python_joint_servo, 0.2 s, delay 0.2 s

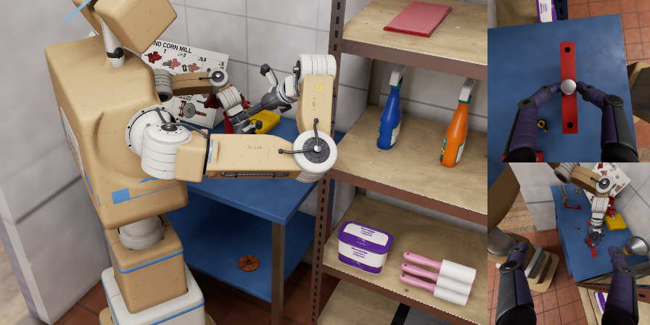R joints 78 26 -48 98 -84 21 148, 356 -29 416, -18 76 -63, 96 28 7, 126, tips 0 -74 146, 0 74 147. L joints 39 24 -34 68 -69 -31 124, 477 186 80, 24 -41 -88, -87 -49 -1, 18, tips 0 18 145, 0 -17 146. Torso joints 622. Base. Camera -214 -1123 1104, 36 74 -57, 89 -45 -2
right.servo_j([1.366, 0.454, -0.834, 1.717, -1.459, 0.368, 2.587])
right.gripper.move(0.126)
right.move_thumb(0.000, -0.074, 0.146)
right.move_index(0.000, 0.074, 0.147)
left.servo_j([0.687, 0.425, -0.591, 1.189, -1.199, -0.544, 2.161])
left.gripper.move(0.018)
left.move_thumb(0.000, 0.018, 0.145)
left.move_index(0.000, -0.017, 0.146)
torso.move(0.622)
base.move(0.000, 0.000, 0.000)

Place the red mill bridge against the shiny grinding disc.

right.servo_j([1.366, 0.454, -0.833, 1.719, -1.459, 0.368, 2.588])
left.servo_j([0.543, 0.633, -0.548, 1.635, -1.217, -0.499, 1.995])
left.gripper.move(0.003)
left.move_thumb(0.000, 0.003, 0.139)
left.move_index(0.000, 0.005, 0.137)
